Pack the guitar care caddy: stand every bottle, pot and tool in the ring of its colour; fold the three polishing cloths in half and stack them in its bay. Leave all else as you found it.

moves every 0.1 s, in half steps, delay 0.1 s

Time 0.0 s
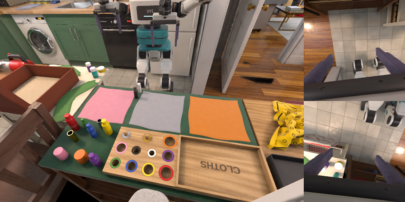C545 R426586513500600500599500487128e375531567 L516594467500600500401500512128e580537506

hold
E500510
E501536
E501568
E501592
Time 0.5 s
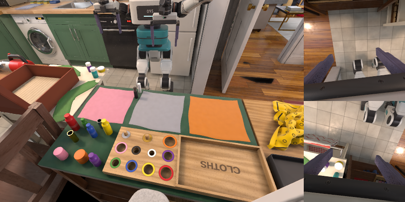C545 R426586513500600500599500487128e375531567 L516594467500600500401500512128e580537506

E501597
E501580
hold
hold
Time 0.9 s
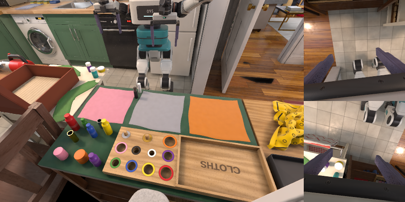C545 R426586513500600500599500487128e375531567 L516594467500600500401500512128e580537506

hold
hold
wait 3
B501500501
B503500507
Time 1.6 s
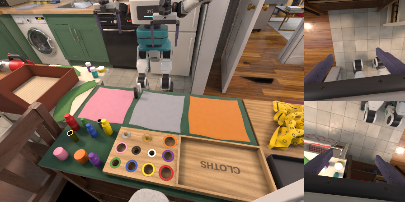C545 R426586513500600500599500487128e375531567 L516594467500600500401500512128e580537506

B507500516
B512500526
R502500498 B518501536
L502502500 B522501545
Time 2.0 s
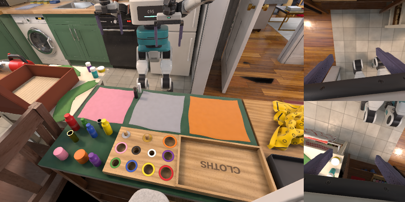C545 R430586504500600500600500493128e376531559 L523594464500600500400500506128e583537506

B525501553
L502500500 B528501560
B532502566
R502500498 B534502571
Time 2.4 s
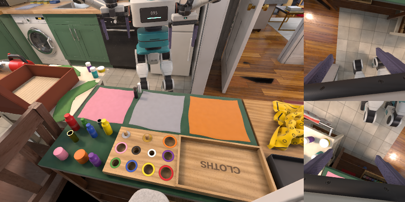C545 R446586482500600500599500510128e383531528 L545594459500600500401500489128e596537510

B536503575
L502500500 B537503577
L502500501 B537503579
B537503579
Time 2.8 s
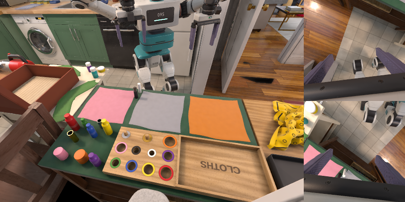C545 R473586456500600500594500533128e401530487 L575594456500600500406500467128e612537518

B537503578
B536502575
B534502571
B531502566
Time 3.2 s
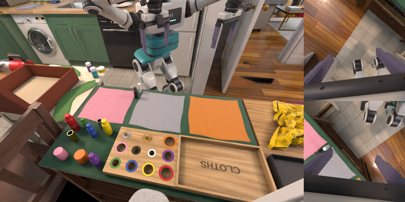C545 R506586437500600500584500554128e429530450 L605594461500600500416500446128e627537530

B529502560
B525501553
B521501545
R497500500 B517500537
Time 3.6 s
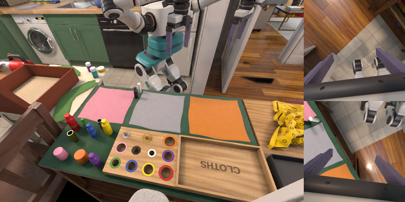C545 R533586429500600500573500568128e456530427 L626595470500600500427500432128e636537542

L499498499 B513500527
B508500517
R497500500 L496500498
L497500500 B502500497
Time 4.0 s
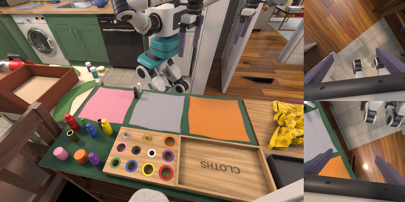C545 R544586426500600500568500573128e470531417 L634594474500600500432500426128e639537548

B505500488
B510500479
B514500470
R499500499 L500500497 B517499461
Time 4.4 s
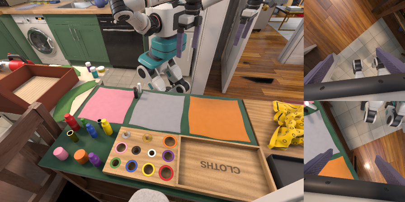C545 R541586424500600500571500570128e468531418 L633594467500600500429500430128e641537543

B520499453
B523499446
B526499440
B529498434
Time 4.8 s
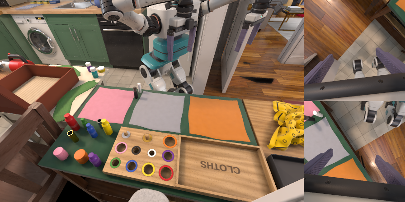C545 R530586415500600500581500559128e458531420 L628594444500600500419500441128e647537519

R497502500 L498500499 B531498429
B532498425
B533498422
B534497421
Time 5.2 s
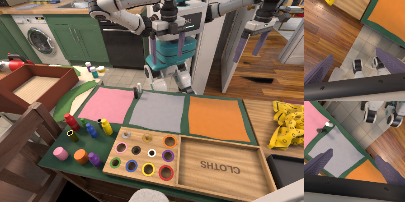C545 R513586406500600500592500539128e443531426 L614594412500600500408500461128e650537483

B534497420
B534497420
B533498422
B532498425
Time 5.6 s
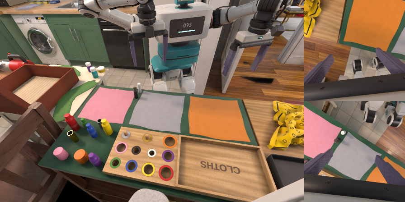C545 R491586401500600500599500516128e429531437 L591594382500600500401500484128e643537442

B531498428
B529498432
B526498438
B523499444
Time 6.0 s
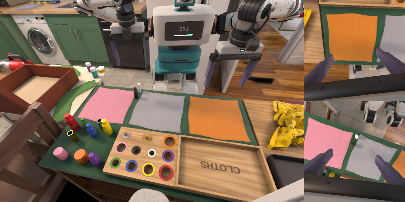C545 R472586400500600500600500494128e419531450 L565594361500600500400500506128e628537407

R500498500 B521499451
B518499459
R502500500 B514500468
R502500500 L502500502 B510500476
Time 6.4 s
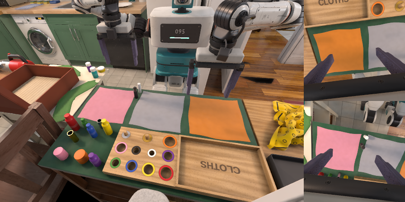C545 R459586402500600500598500480128e414531460 L546594350500600500402500520128e614537385

B506500485
L502500500
hold
hold
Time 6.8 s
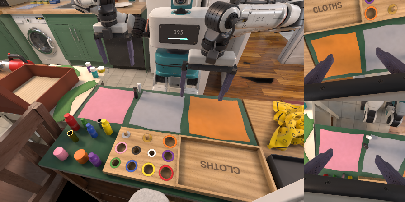C545 R456586403500600500597500476128e412531463 L541594348500600500403500524128e609537379

hold
hold
R498500499500504500500 L500500502
R495502497502508500497 L503500503500502500497
R492504492504516499500 L505500505498504500500
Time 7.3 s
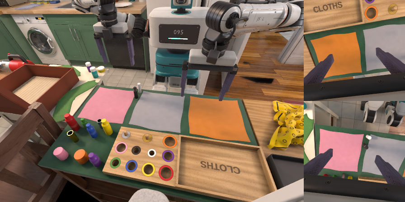C545 R456586403500600500597500475128e413531463 L542594348500600500403500523128e609537379

R487506489504524499500 L506500509496504501494
R485508487504532499500 L507500511496504501500
R482508486505536497493 L507502513496506501500
R482510484505536497500 L509502512498508500500
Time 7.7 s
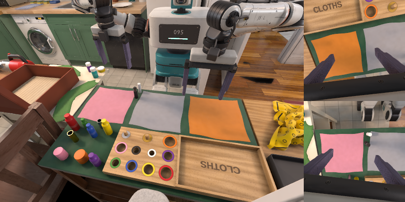C545 R454587401501600503591500459125e413531462 L543594350500600498404500526122e612537380

R482510484505536497497e503496495 L509502512498508500495
R484508483505536497500 L509502514496506501500
R484508483505536497497 L509500514496506501497
R484508483503536495500 L509500512498506500500
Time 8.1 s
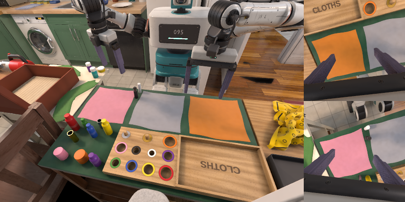C545 R450589397506600507576500435115e413531460 L545595353499600495405500532117e616537380

R482508484503536495497 L509502512499506502497
R482508484503536495500 L507502515497506503500
R483510481503536495497 L509500512496506501497
R483510481503536495500 L509500512496506501500
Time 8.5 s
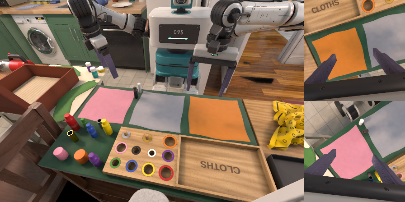C545 R446591394512599507555500417109e412533459 L547595356497600493407500536111e620538382

R483508481503536493496 L507502515496506501497
R484508483503536493500e491518498 L507502515498508500500
R484508483503536493497 L509500512498508500497
R483510481501536494500 L509502512497506503500
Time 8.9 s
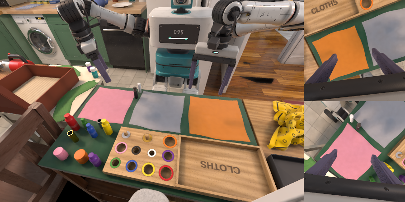C545 R442593390518598506530500405102e411535458 L549595358496599490409500541105e624538383

R483508479499536496497 L509502514497506503500
R483508479501536496500 L509502514498506500500
R483508479501536494497 L507502513498506500495
R483510479498536492500e487526507 L507500513496506501500
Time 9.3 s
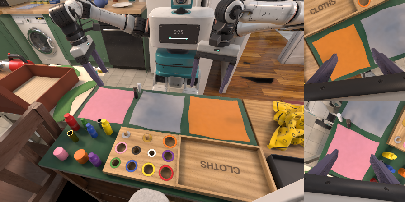C545 R438595386523597501502500400096e410538459 L551596361494599488411500545102e628539384

R481508482498536492497e487528505 L509500514497508503497
R481508480499536494500 L509502514499508502500
R482508477497536495496 L509502512498506500497
R481508480497536495500 L507502513496506501500
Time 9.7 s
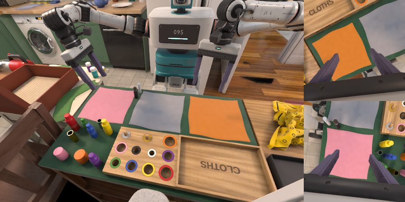C545 R434597381528596493475500403090e408542460 L553596364491599486414500550094e632540386

R481508480497536495497 L507500515497506503497
R482508477497536495500 L509500514499506502500e517498512
R481508478497536495497 L509502512499506502497
R479508480497536495500 L507502513496506501500
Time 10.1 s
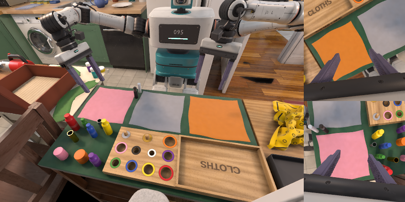C545 R430598376529594483449500414083e407544462 L555596367489598484416500554088e635540388

R481508480495536495497 L507500513496506501497
R481508478495536495500 L507500515499506502500
R479508478495536495497 L509502514499508502500
R479508478493536497500 L509502512497508503500
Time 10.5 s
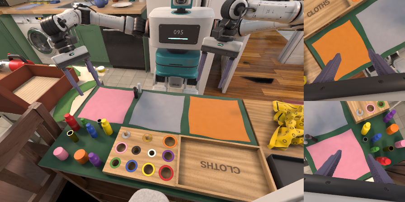C545 R426600372526592472427500432077e405546465 L556596370487597482419500558082e639541390

R477508479493536497496 L507502513497506503495
R479506478493536497500 L507500515499506502500
R479508478493536497497e494518508 L507500515498506500497
R477508479493536497500 L509502514496506501500
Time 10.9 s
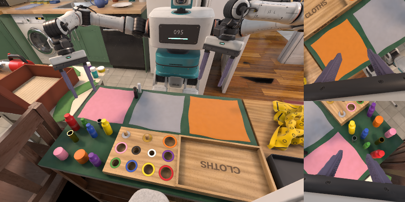C545 R421602367519590462411500454070e404548468 L558597373484597480422500562077e643543393

R475508481493536497497 L509502512497506503497
R477506481493536497500 L509500512499508502500
R477508481494536499497e498510500 L508500515499508502497
R475508479494536499500e498510500 L507502515497506503500
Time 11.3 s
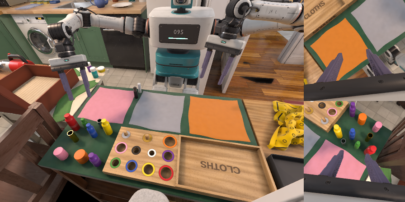C545 R416604363509588453402500480064e404551469 L560597376481596479425500566071e647544395

R475508481492536500497 L507502513497506503497
R477506481492536502500 L507500513499506502500
R475508481494536501496 L507502515499506502497
R475508481494536501500 L509502514499506502500
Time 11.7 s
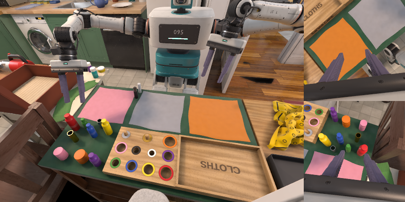C545 R410605358496585448400500508058e404552468 L562597379478595478428500570065e650546398

R476508483492536502500 L509500514499506502500
R480506486494530501500 L507500511499506502500
R483504490496524501500 L504500509498504500500
R488504493496516501500 L503502505498502500500
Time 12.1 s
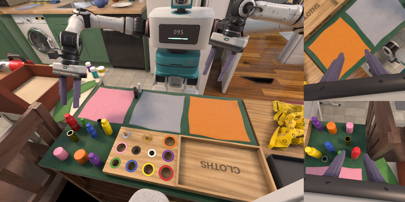C545 R405607355481583447406500533054e404550464 L564597382475594477432500573062e654548401

R493504496498510500500 L502500501
L500500502500502500500
R498500500
hold
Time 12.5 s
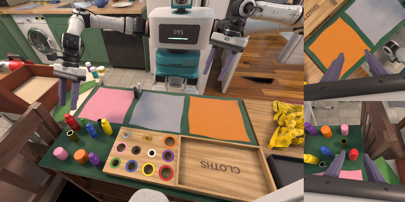C545 R403608354477582448409500541054e405550463 L564597383475594477433500574062e655549402

hold
R500504498
R499510496
R498522492
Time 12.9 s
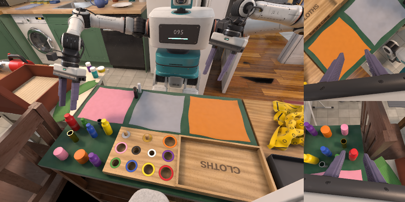C545 R403608354477582448409500541054e405550463 L564597383475594477433500574062e654549402

R497530488
R496538484
R494542485
R494544485e498526484
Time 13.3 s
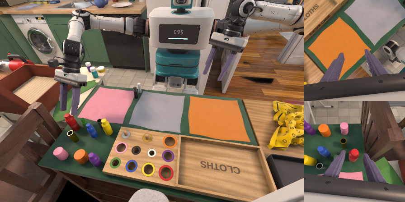C545 R403614351477582448409500541054e405551460 L564597383475594477433500574062e654549402

R496542484
R495536487
R497528488
R496518493
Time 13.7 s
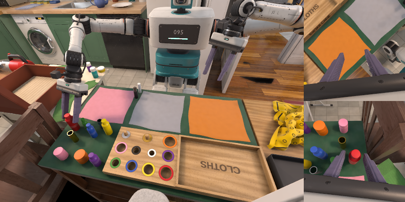C545 R401623348477582448409500541054e405555456 L564597383475594477433500574062e654549402

R497510497
R500504498
R500502500500500502500
hold
